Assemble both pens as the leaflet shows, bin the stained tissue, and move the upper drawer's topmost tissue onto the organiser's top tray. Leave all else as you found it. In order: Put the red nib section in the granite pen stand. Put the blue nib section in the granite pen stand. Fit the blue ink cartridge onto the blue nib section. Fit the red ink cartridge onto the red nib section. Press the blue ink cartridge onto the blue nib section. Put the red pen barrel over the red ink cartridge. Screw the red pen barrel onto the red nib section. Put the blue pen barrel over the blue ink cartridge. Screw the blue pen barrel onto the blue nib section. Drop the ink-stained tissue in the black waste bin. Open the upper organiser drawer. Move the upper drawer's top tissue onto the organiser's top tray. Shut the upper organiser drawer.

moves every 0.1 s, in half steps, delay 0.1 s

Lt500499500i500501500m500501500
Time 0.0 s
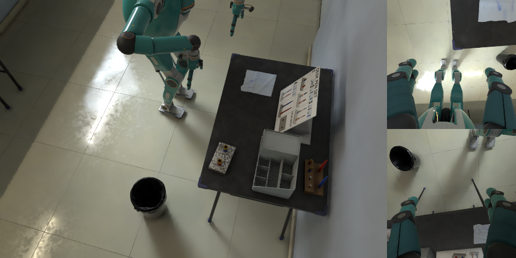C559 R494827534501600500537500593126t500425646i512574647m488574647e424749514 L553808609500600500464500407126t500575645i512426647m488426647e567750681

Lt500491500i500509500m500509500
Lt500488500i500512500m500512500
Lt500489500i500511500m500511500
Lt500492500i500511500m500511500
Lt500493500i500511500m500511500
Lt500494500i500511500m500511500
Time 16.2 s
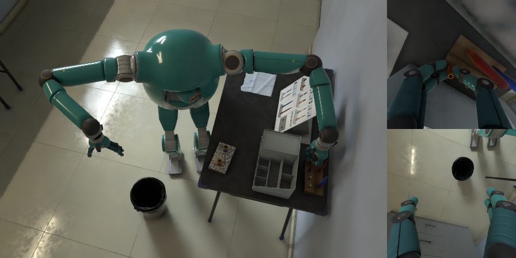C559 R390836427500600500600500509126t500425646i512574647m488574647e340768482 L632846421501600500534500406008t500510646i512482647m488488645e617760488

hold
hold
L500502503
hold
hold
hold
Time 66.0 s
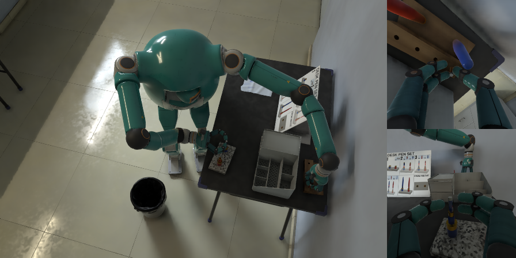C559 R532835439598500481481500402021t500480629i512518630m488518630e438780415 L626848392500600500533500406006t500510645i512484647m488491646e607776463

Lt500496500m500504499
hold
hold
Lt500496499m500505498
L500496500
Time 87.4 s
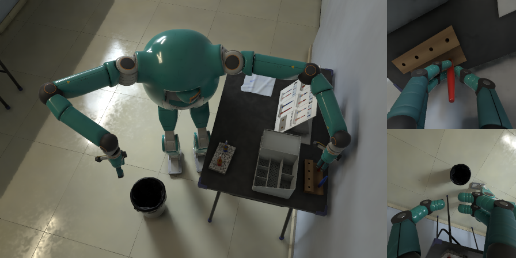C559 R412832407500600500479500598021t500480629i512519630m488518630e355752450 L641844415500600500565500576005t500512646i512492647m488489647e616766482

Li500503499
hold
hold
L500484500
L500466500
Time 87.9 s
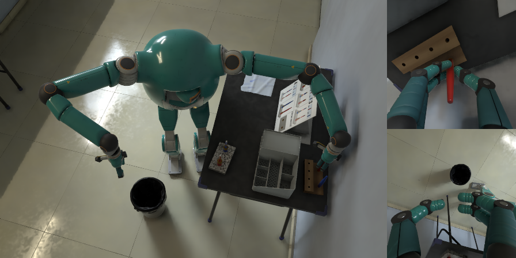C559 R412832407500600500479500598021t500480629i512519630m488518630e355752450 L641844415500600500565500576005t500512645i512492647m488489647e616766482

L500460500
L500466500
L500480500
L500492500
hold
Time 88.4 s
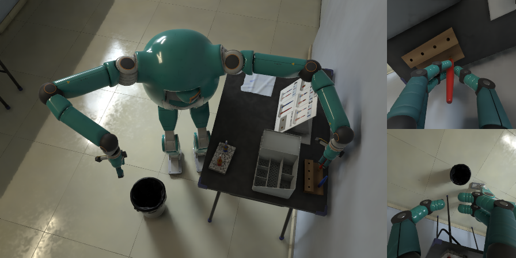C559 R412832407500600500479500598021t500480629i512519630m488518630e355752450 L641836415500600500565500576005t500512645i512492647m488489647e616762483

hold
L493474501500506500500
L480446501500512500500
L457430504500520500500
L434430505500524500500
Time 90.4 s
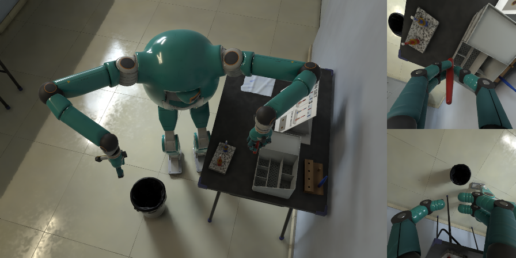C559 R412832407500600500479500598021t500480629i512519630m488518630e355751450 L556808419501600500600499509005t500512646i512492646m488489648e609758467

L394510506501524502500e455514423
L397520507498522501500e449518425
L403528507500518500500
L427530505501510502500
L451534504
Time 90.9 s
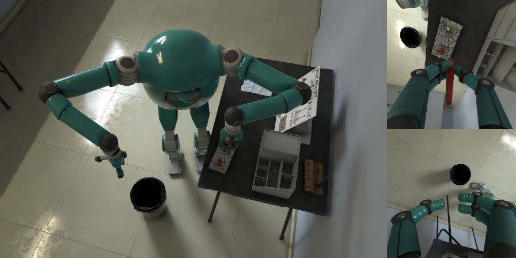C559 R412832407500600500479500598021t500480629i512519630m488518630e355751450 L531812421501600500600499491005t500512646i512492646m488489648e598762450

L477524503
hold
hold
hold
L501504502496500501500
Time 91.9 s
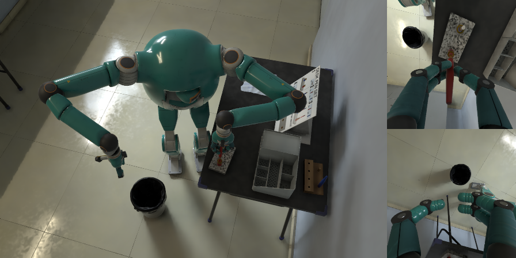C559 R412832407500600500479500598021t500480629i512519630m488518630e355751450 L524821421499600497599501489005t500512646i512492646m488489648e595767447

L500518500
L500506500
hold
hold
L500502500
L500502500497500500500
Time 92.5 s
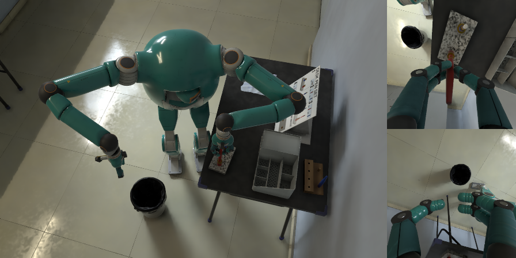C559 R412832407500600500479500598021t500480629i512519630m488518630e355751450 L524826421499600497599501489005t500512646i512492646m488489648e595769447

L500506500
L500508500
L500510500
L500508500
hold
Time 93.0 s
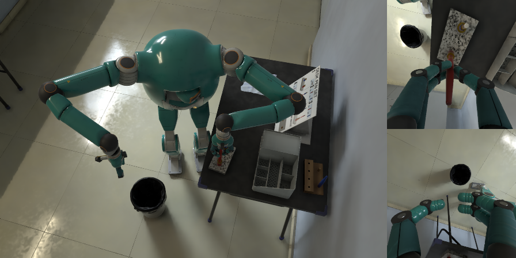C559 R412832407500600500479500598021t500480629i512519630m488518630e355751450 L524827421499600496599501489004t500512646i512492646m488489648e595770447

Lm500508497
Lt500494497
Li500503499
L500504500502508499500
L502504499502548499500m500508497
L500504497500592500500
L500504497500612500500e503496503
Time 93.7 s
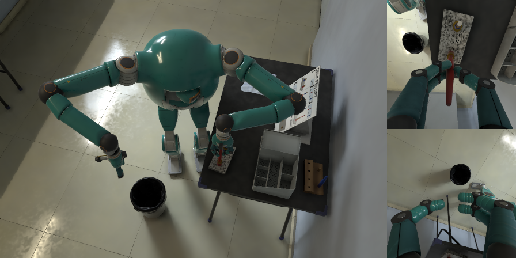C559 R412832407500600500479500598021t500480629i512519630m488518630e355751450 L524827421498600497594500466004t500512645i512492646m488489647e595771447

L500504497500618500500
L497504497500618500500
L497504497500618500500
L499504498500618500500
L497504500500618500500e492500494
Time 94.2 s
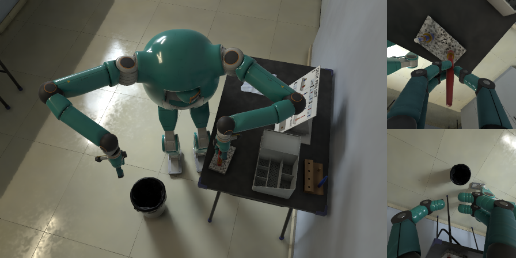C559 R412832407500600500479500598021t500480629i512519630m488518630e355751450 L524827421496600500513500401004t500512645i512492646m488489647e595771447

L497504500500618500500
L497504500500618500500
L497504503500618500500
L497504503500618500500
L497504503500618500500e491498492
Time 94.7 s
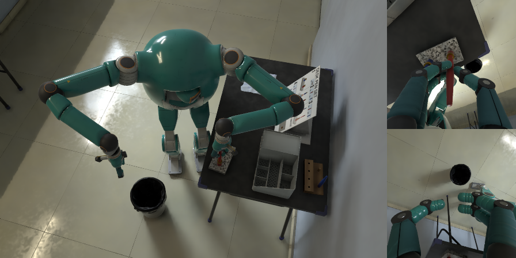C559 R412832407500600500479500598021t500480629i512519630m488518630e355751450 L523827421498600503418500443004t500512645i512492646m488489647e594771446

L500504503499618498500
L500504503500618500500
L499504506502618499500
L501504504500618500500
L501504504500620500500
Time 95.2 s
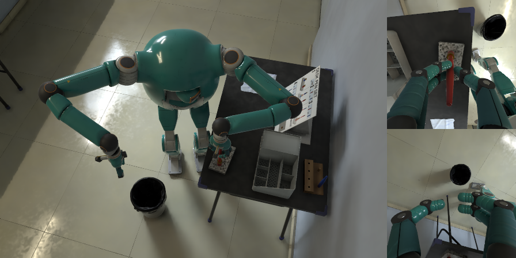C559 R412832407500600500479500598021t500480629i512519630m488518630e355751450 L523828422503600503412501547004t500512645i512492646m488489647e592772444

L503504503500618500500e500496500
L503504503500618500500
L504504502502618499500
L504504502502618499500
L504504502500618500500
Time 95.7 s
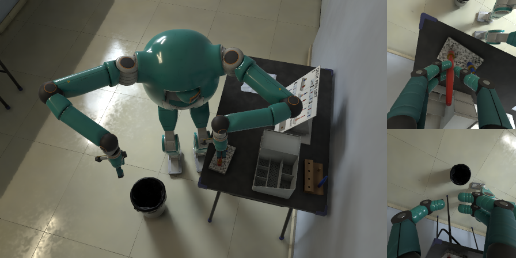C559 R412832407500600500479500598021t500480629i512519630m488518630e355751450 L523828422504600499502501600004t500512645i512492646m488489647e592771444

L504504502500618500500e509494508
L504504499502618499500
L503504497502610499500
L502504499500570500500
L503504500500526500500
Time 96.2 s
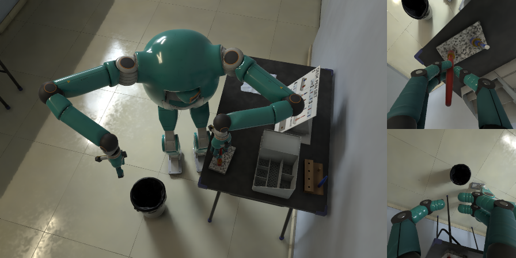C559 R412832407500600500479500598021t500480629i512519630m488518630e355751450 L524828422502600496587501550004t500512645i512493646m488489647e594771446

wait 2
Lt500496499i500502500m500506498
Lt500499500i500501500m500502499
Lt500501500i500499500m500499500
Lt500502500i500498500m500498500
Lt500503500i500496500m500497500
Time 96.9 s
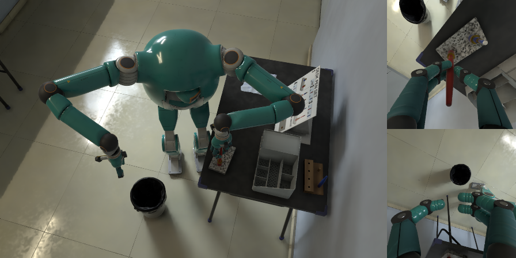C559 R412832407500600500479500598021t500480629i512519630m488518630e355751450 L524828422501600496589501545005t500513645i512492646m488489647e594771446

Lt500503500i500495500m500496500
hold
Li500497500m500497500
L498500501500492500500i500497501m500499500
L498500501500452500500
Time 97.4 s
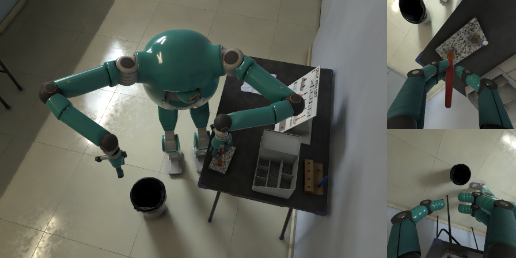C559 R412832407500600500479500598021t500480629i512519630m488518630e355751450 L524828422502600496589501545013t500516645i512487646m488484647e594771446

L498500501500408500500i500498500
L498500501501386502500e489498493
L496500501501382502500i500499500
L496500501500382500500
L497500500500384500500
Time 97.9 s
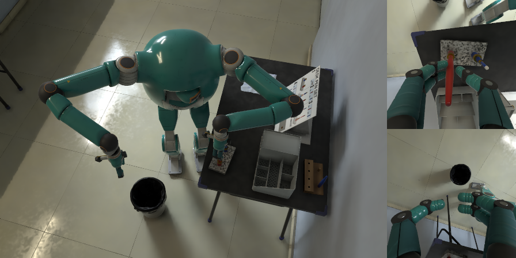C559 R412832407500600500479500598021t500480629i512519630m488518630e355751450 L523828422504600499519500598015t500516645i512485646m488484647e592772444

L499500498500382500500e495498497
L496500498500380500500
L496500498500382500500
L497500497500382500500
L499500496500382500500
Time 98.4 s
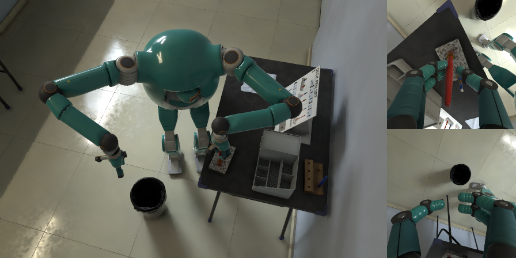C559 R412832407500600500479500598021t500480629i512519630m488518630e355751450 L523828422503600503427500569015t500516645i512485647m488484647e591772444

L500500497500384500500e503496503
L502500496500382500500
L502500496500382500500
L502500496500382500500
L503500497500382500500e509494508
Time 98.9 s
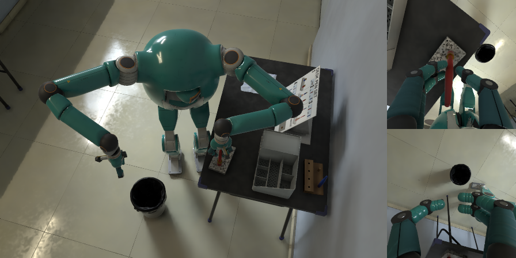C559 R412832407500600500479500598021t500480629i512519630m488518630e355751450 L523828421499600504406500465015t500516645i512485647m488484647e593772445

L503500500500382500500
L503500500500382500500
L504500499500382500500
L504500499500382500500
L503500500500382500500e503494503
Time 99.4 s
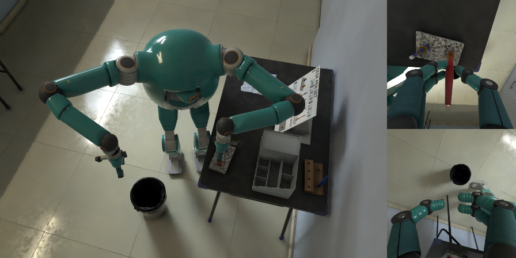C559 R412832407500600500479500598021t500480629i512519630m488518630e355751450 L524828421496600501489500401015t500516645i512485647m488484647e595771447

L501500502500382500500
L503500503500382500500
L503500503500384500500
L503500503500382500500e499496498
L501500504501390502500
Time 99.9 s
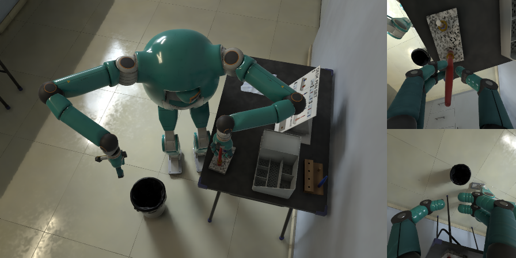C559 R412832407500600500479500598021t500480629i512519630m488518630e355751450 L524828421498600496590500456015t500516645i512485647m488484647e595771447

L500500503501432502500
L500500500500476500500
L500500500
hold
Lt500496500i500504500m500505499
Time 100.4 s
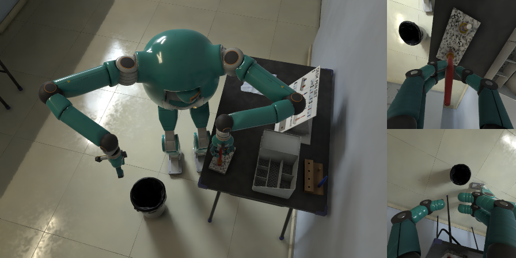C559 R412832407500600500479500598021t500480629i512519630m488518630e355751450 L524828421499600496600500496015t500516645i512485647m488484647e595771447

Lt500495500i500505500m500506499
Lt500495500i500505500m500506500
Lt500495500i500505500m500505500
Lt500499499i500501499m500501499
Lt500496498i500504498m500503498
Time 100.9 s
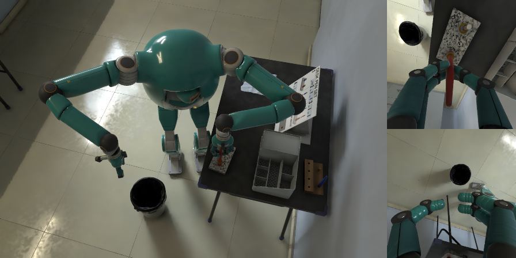C559 R412832407500600500479500598021t500480629i512519630m488518630e355751450 L524828421499600496600500496007t500512646i512489647m488489647e595771447

L500500500500508500500t500493496i500505497m500504497
L500500497500548500500t500493497i500505498m500504498
L499500496500592500500
L499500496500614500500m500504499e501496502
L497500497500618500500
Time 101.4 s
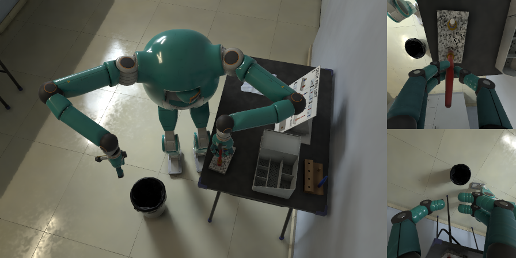C559 R412832407500600500479500598021t500480629i512519630m488518630e355751450 L524828421498600497587500451005t500511645i512489646m488489646e596771448

L497500497500618500500
L497500497500618500500
L496500498500618500500
L496500501500618500500e492498494
L496500501500618500500
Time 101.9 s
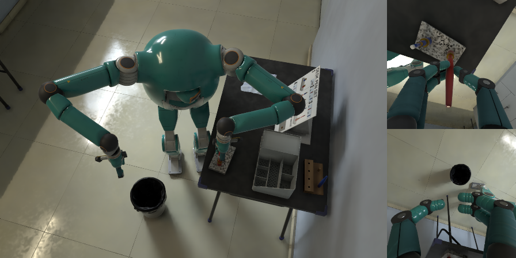C559 R412832407500600500479500598021t500480629i512519630m488518630e355751450 L523828420496600501495501400005t500511645i512489646m488489646e595772447

L497500500500618500500
L498500501500618500500
L497500503498618501500e492498494
L497500503498618501500
L498500504500618500500
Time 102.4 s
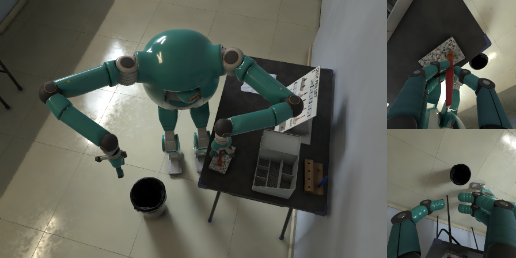C559 R412832407500600500479500598021t500480629i512519630m488518630e355751450 L523828421499600504408500460005t500511645i512489646m488489646e593772445

L498500504500618500500
L500500503500618500500
L501500504500618500500e497494497
L503500503500618500500
L503500503500618500500
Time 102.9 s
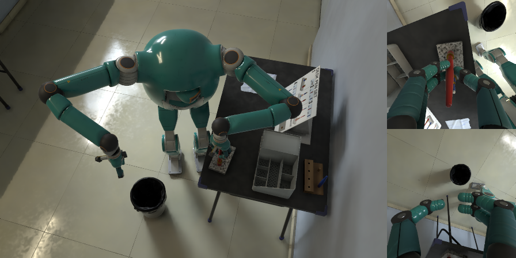C559 R412832407500600500479500598021t500480629i512519630m488518630e355751450 L523828422503600503424501565005t500511645i512489646m488489646e591772444

L503500503500618500500
L504502502500618500500
L504502502500616500500e508494506
L503500500500618500500
L504500499500618500500
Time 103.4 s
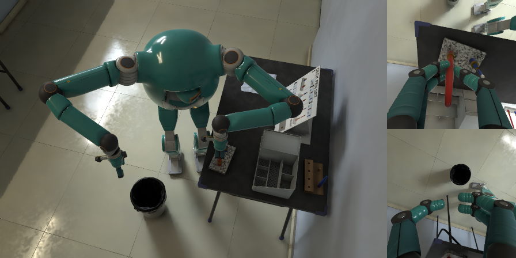C559 R412832407500600500479500598021t500480629i512519630m488518630e355751450 L524828422504600498524501597005t500511645i512489646m488489646e592771444

L503500497502618499500
L503500497502610499500
L502500499500568500500
L502500499500524500500
hold
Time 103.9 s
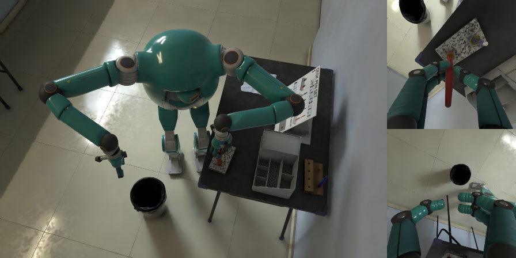C559 R412832407500600500479500598021t500480629i512519630m488518630e355751450 L524828422502600496589500545005t500511645i512489646m488489646e594771446

hold
Lt500496499i500504499m500503499
Lt500499500i500501500m500501500
Lt500501500i500499500m500499500
Lt500502500i500498500m500498500
Lt500503500i500497500m500497500
Lm500497500
hold
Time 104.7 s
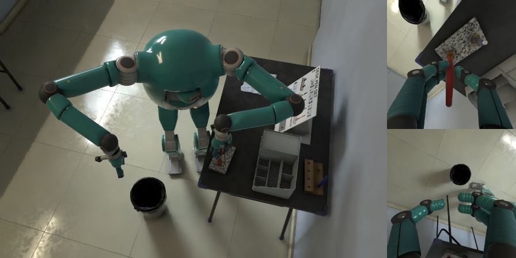C559 R412832407500600500479500598021t500480629i512519630m488518630e355751450 L524828422502600496589500545011t500514645i512487647m488487646e594771446

hold
L500500500500492500500t500501500i500499500
L498500501500450500500m500499500e497494497
L497500503500406500500t500501500
L497500503500388500500
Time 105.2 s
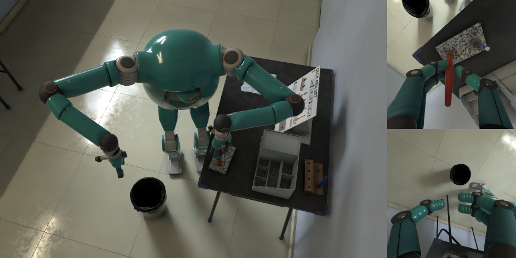C559 R412832407500600500479500598021t500480629i512519630m488518630e355751450 L524828422503600497575500566014t500516646i512485647m488485646e594771446

L496500501500382500500
L496500501500382500500
L497500500500382500500e493498495
L496500498500382500500
L496500498500382500500
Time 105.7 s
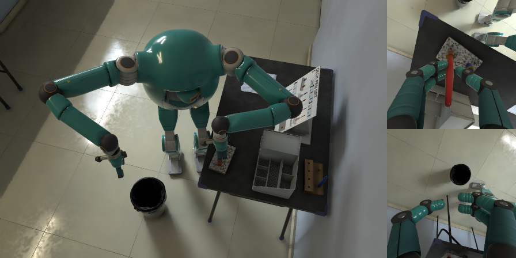C559 R412832407500600500479500598021t500480629i512519630m488518630e355751450 L523828422504600501474500597015t500516646i512485647m488485646e592772444

L499502498500382500500
L497500497499382498500
L499500496499382498500e500494500
L499500496500380500500
L502500496498382501500
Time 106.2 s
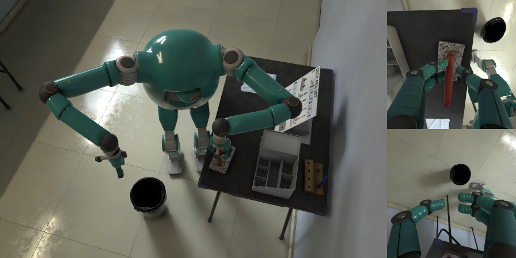C559 R412832407500600500479500598021t500480629i512519630m488518630e355751450 L523828421501600504400501509015t500516646i512485647m488485646e592772444

L500500497500382500500
L502500499500382500500
L503500497500382500500e509494508
L503500497500382500500
L503498497500382500500
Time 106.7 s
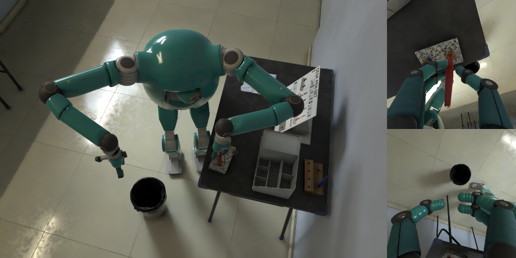C559 R412832407500600500479500598021t500480629i512519630m488518630e355751450 L523828421497600503439500421015t500516646i512485647m488485646e594772446

L504500499500382500500
L503500500500382500500
L504500502500382500500e504494505
L504500502500382500500
L503500503500382500500
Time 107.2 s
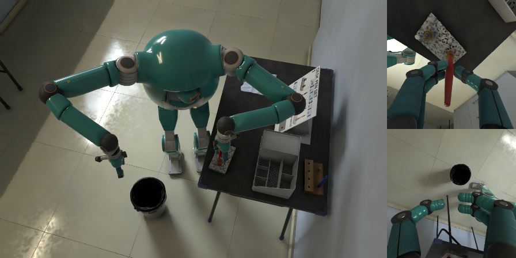C559 R412832407500600500479500598021t500480629i512519630m488518630e355751450 L524828421496600498544500410015t500516646i512485647m488485646e596771447

L503500503500382500500
L501500504500382500500e499496498
L500500503500390500500
L498500501500432500500
L500500500501476502500
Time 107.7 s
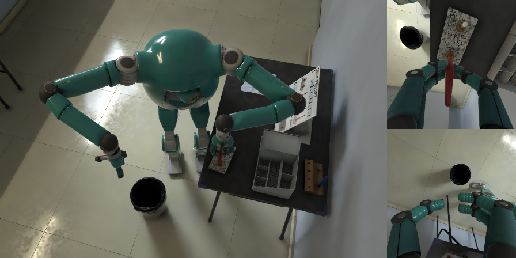C559 R412832407500600500479500598021t500480629i512519630m488518630e355751450 L524828421500600496600500495015t500516646i512485647m488485646e595771447

hold
L501500502500500500500
hold
L500500500t500496500i500505500m500504500
Lt500495500m500505500
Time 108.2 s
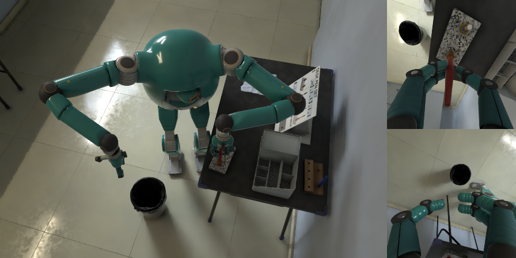C559 R412832407500600500479500598021t500480629i512519630m488518630e355751450 L524828422499600496600501497015t500516646i512485647m488485646e595771447

Lt500495500i500505500
Lt500495500i500506500m500505500
Lt500499500i500501500m500501500
Lt500496498i500503498m500503499
Lt500493496i500506497m500505497
Li500506497
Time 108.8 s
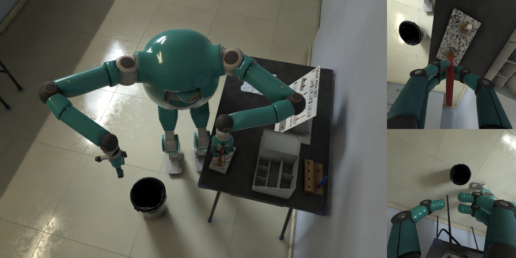C559 R412832407500600500479500598021t500480629i512519630m488518630e355751450 L524828421499600496600501497007t500512646i512489647m488489647e595771447

L500500500500508500500t500493497i500506498m500505498
L499500498500548500500
L500500497500594500500
L499500496500614500500
L499500496500618500500e500496500
